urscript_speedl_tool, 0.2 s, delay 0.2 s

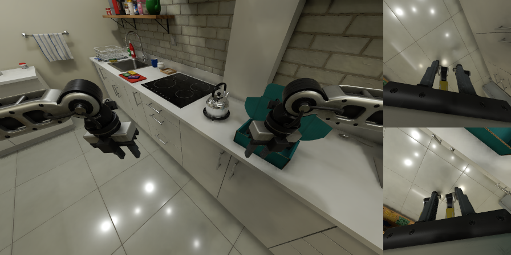R 204 331 251, -8 99 8, 100 8 0, 40. L -198 331 249, 8 99 10, 100 -8 0, 40. Base. Head 0 41. Camera 1324, 0 66 75, 100 0 0

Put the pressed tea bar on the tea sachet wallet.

speedl(in_tool([0.001, -0.003, 0.000, 0.00, 0.00, -0.02]), a=5) # right
rq_move(162) # right
speedl(in_tool([0.000, 0.000, 0.000, 0.00, 0.00, 0.00]), a=5) # left
rq_move(161) # left
set_base([0.216, 0.008, 0.42])
set_head([0.00, 0.00])
